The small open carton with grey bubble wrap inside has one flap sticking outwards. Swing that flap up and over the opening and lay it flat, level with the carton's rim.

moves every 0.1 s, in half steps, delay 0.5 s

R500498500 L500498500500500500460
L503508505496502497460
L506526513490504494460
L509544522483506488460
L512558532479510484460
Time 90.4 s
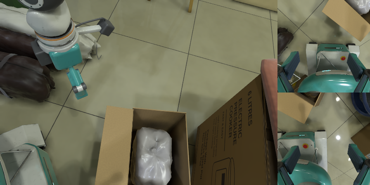C561 R499606231500600500549500413096e454513187 L473600311500600500548500413096e405517311

L513566540475512481460
L515568544475512481460
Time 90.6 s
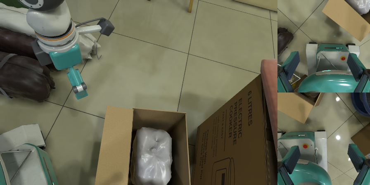C561 R499606231500600500549500413096e454513187 L473601311500600499548499412096e405517311

L514566547475510481460
L513566545474512479471
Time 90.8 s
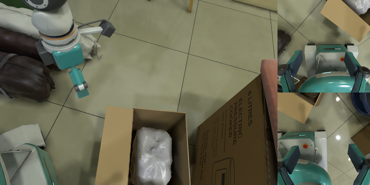C561 R499606231500600500549500413096e454513187 L474605313503600494546494412079e406518313

L513566545474512479500
L513566545475512481500
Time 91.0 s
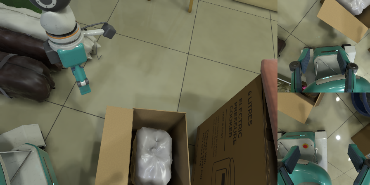C561 R499606231500600500549500413096e454513187 L475612317509598485542483411051e406521317

L514568542475512481500
L515568539477512480500
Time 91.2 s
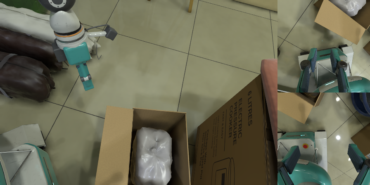C561 R499606231500600500549500413096e454513187 L477620322515596475537471412022e408525323

L517570534476512479500
L518574527474512479500
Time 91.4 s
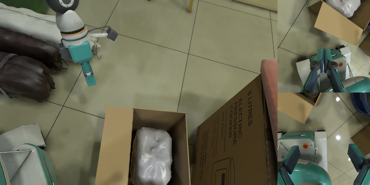C561 R499606231500600500549500413096e454513187 L479628327521591464530459414000e410531329

L516574514475510481500
L516570501476510483500
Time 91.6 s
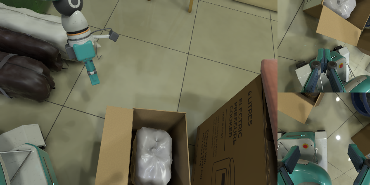C561 R499606231500600500549500413096e454513187 L480635332525585454523449417000e412539336

L514558493481508485500
L512540487487506488500
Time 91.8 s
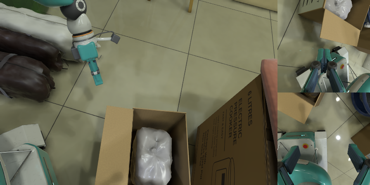C561 R499606231500600500549500413096e454513187 L482643336529579445515440422000e415549342

L506518490493502495500
hold
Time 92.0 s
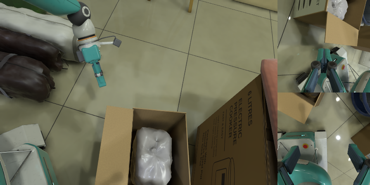C561 R499606231500600500549500413096e454513187 L484652339531570436507431428000e418562346

hold
L500496500
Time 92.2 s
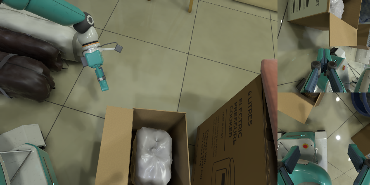C561 R499606231500600500549500413096e454513187 L486660338533562429500425434000e420575349

hold
hold
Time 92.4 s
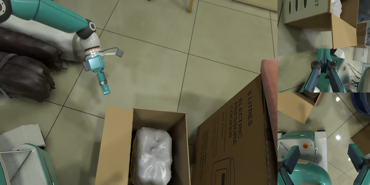C561 R499606231500600500549500413096e454513187 L487664337533558425496422438000e422583349

L500494500
hold
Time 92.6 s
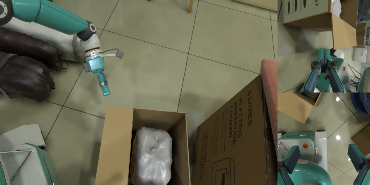C561 R499606231500600500549500413096e454513187 L487664337534557425496421438000e422585349

hold
hold
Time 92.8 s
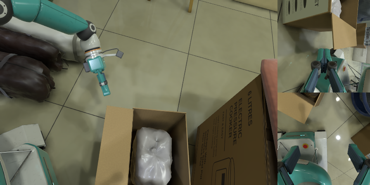C561 R499606231500600500549500413096e454513187 L487664337534557425496422438000e422585349

L506510486
L514522470
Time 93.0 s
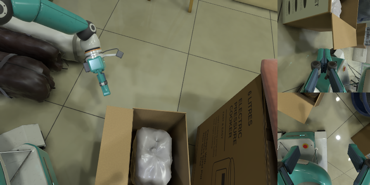C561 R499606231500600500549500413096e454513187 L487664337534557425497422438000e422585349

L520532459499502498500
L522536455501502497500
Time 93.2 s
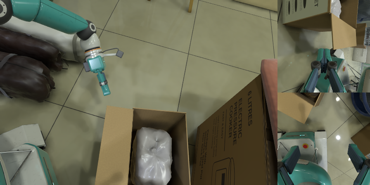C561 R499606231500600500549500413096e454513187 L487664337534557425497422438000e422584349

L521534458
L516524465
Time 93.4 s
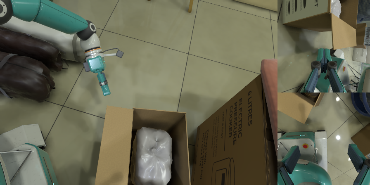C561 R499606231500600500549500413096e454513187 L488664337534558426497422438000e422584349

L509510473
L504494480
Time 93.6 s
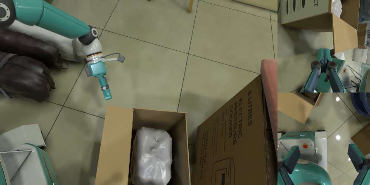C561 R499606231500600500549500413096e454513187 L490667332534557425496422438000e424586348

L499476489
L494462496
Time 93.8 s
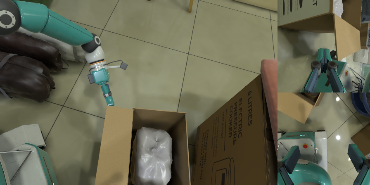C561 R499606231500600500549500413096e454513187 L492672327533557425495422438000e426589345

L496450500
L504440498
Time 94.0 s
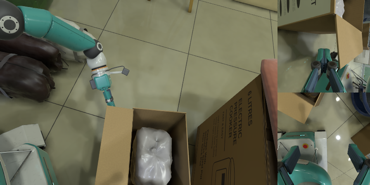C561 R499606231500600500549500413096e454513187 L494674324533557425495422438000e428591344

L517432498
L530430498
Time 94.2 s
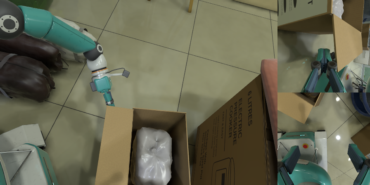C561 R499606231500600500549500413096e454513187 L494673322534557425495422438000e428590343

L543438496505498502500
L555450495511496504500
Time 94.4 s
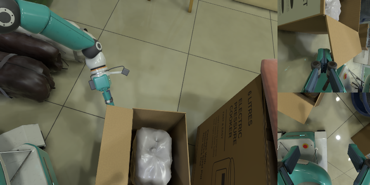C561 R499607231500600500549500413096e454513187 L493669322534557425495422438000e428585344

L564462495519494502500
L569476495526490503500
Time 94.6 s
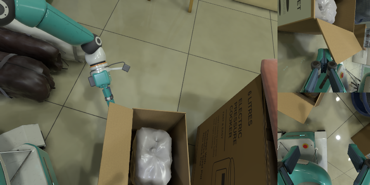C561 R499606231500600500549500413096e454513187 L494662322534557425495422438000e427580344

L568490493530488505500
L565504492532488506500
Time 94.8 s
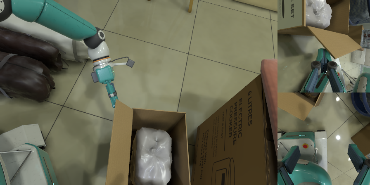C561 R499606231500600500549500413096e454513187 L498655322534558426496422437000e428576342

L563520487532488506500
L555532481531488504500
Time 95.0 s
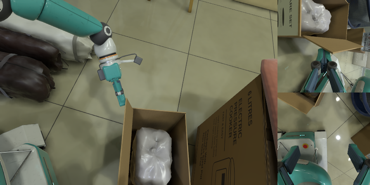C561 R499606231500600500549500413096e454513187 L505650321534562430498426433000e430573339

L546542481529490504500
L537546484523492502500
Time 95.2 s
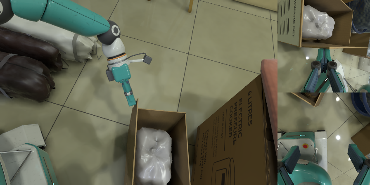C561 R499606231500600500549500413096e454513187 L512648320536570438502433425000e433570335

L523542488514494502500
L512534492510496502500
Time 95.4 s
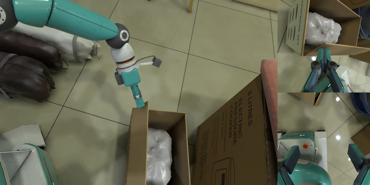C561 R499606231500600500549500413096e454513187 L520650319536578449507443418000e437570330

L505526497
L502520499
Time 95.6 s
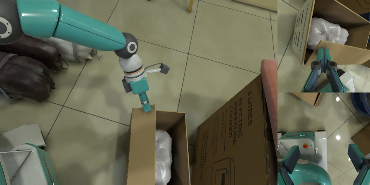C561 R499606231500600500549500413096e454513187 L526654317537584460511453412000e441572325

L500510500
hold
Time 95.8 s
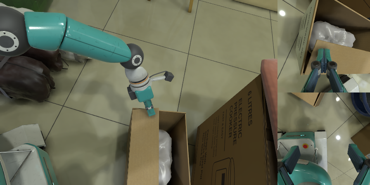C561 R499606231500600500549500413096e454513187 L529659315537587467514460409000e444576320

hold
L498478501500500500540
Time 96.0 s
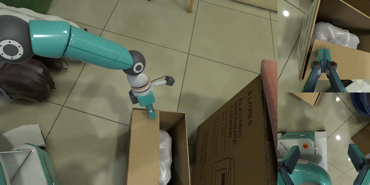C561 R499606231500600500549500413096e454513187 L530663314536588470515463408000e446579318

L496450502500500500540
L490420507500500500540
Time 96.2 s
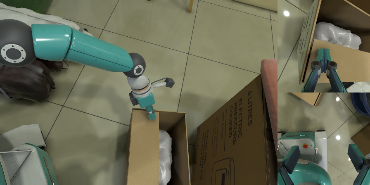C561 R499606231500600500549500413096e454513187 L530665314537588470515463408000e446581318

L484406513500500500540
L479404515500502500540
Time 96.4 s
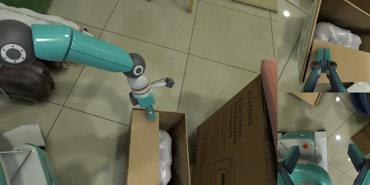C561 R499606231500600500549500413096e454513187 L530665314537588471515463408000e446581318

L477412516500502500540
L480430514500500500540
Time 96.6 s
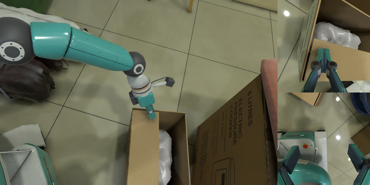C561 R499607231500600500549500413096e454513187 L530662315536588471515463408000e446580318

L485452510498500501540
L492476506498500501533
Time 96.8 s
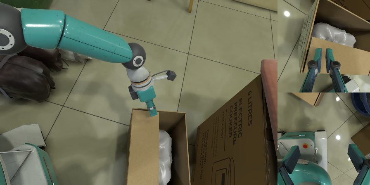C561 R499607231500600500549500413096e454513187 L529653316537588471516463408014e445573319

hold
hold
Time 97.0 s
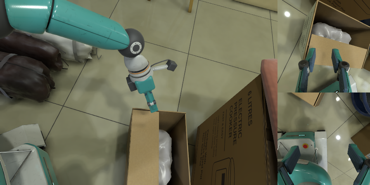C561 R499606231500600500549500413096e454513187 L527642318537588471515463408042e441564320

hold
hold
